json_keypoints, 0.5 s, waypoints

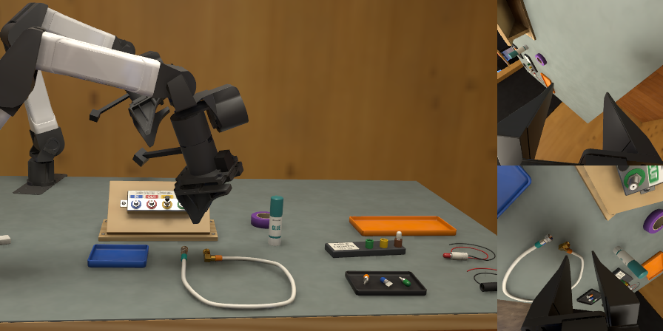R 507 -117 905, 30 22 -93, 25 92 30, 34. L 318 349 944, 60 -40 -69, -7 84 -54, 75. Camera 636 -1193 1255, -4 97 -23, 100 5 5
{"right": {"points": [471.3, -144.2, 1016.0, 500.6, -142.3, 896.5, 514.2, -92.3, 913.0]}, "left": {"points": [246.1, 396.9, 1026.8, 314.9, 388.3, 918.0, 321.2, 308.9, 969.6]}}

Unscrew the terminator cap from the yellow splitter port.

{"right": {"points": [464.0, -150.2, 1036.7, 456.4, -115.7, 918.8, 494.5, -82.4, 938.6]}, "left": {"points": [246.1, 397.0, 1026.8, 314.9, 388.4, 917.9, 321.1, 308.9, 969.6]}}
